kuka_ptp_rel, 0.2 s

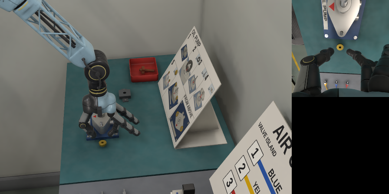R joints 17 37 9 108 -8 37 5, 683 -114 60, -1 0 -100, 99 -15 -2, 38, tips 0 -32 176, 30 125 157, 0 30 178, -30 122 160. Torso joints 487. Camera 537 -1343 1091, 20 79 -58, 96 -27 -3

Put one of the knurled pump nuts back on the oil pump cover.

PTP_REL {A1 0.04, A2 -0.07, A3 -0.01, A4 0.20, A5 0.01, A6 -0.14, A7 -0.03}
